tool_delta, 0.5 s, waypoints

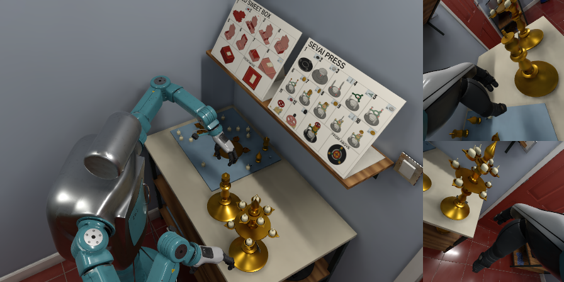R -9 1075 508, 0 100 0, 98 0 19, 96, tips 15 -12 123, 21 106 124, 4 106 125. L 51 1170 1049, 0 100 0, -83 0 56, 42, tips 15 -18 125, 23 -76 126, 6 -75 125. Base. Camera 1347, 0 71 71, 100 1 0

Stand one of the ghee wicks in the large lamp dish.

R500500500500500500500 L500499500500500500501t500500500i501500500m500500500 B540373644
